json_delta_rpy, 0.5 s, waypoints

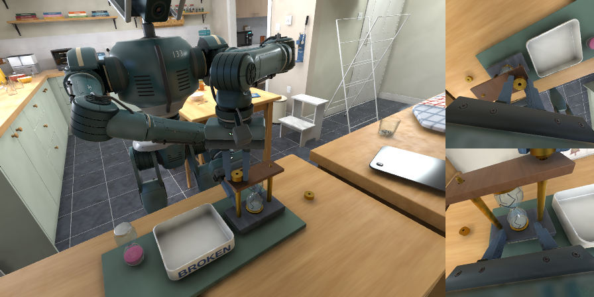R 501 91 47, 84 8 -54, 9 -100 0, 60. L 536 46 160, -1 0 -100, -55 -84 0, 26. Base. Camera 875 -125 437, -80 34 -49, 42 90 -7

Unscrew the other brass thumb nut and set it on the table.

{"right": {"position": {"x": -0.5, "y": -0.6, "z": -6.8}, "rotation": {"roll": 0.3, "pitch": 1.1, "yaw": 0.0}}, "left": {"position": {"x": 1.0, "y": -0.3, "z": 0.0}, "rotation": {"roll": 0.5, "pitch": 0.1, "yaw": 66.8}, "grip": 0.20}}
